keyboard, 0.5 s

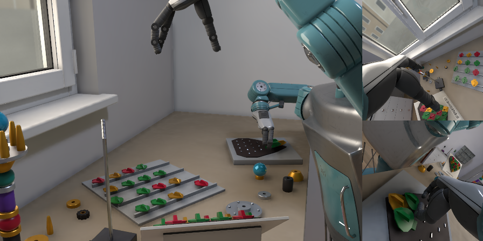R 298 437 1236, 4 99 -11, -8 -11 -99, 7, tips 18 31 105, 18 63 108, 6 43 74. L 12 48 761, 0 100 0, 100 0 6, 96, tips 15 12 123, 21 -106 124, 4 -106 125. Base. Camera 464, 0 26 97, 100 1 0

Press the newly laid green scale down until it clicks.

R> f13 x1 thumb 0 0 3
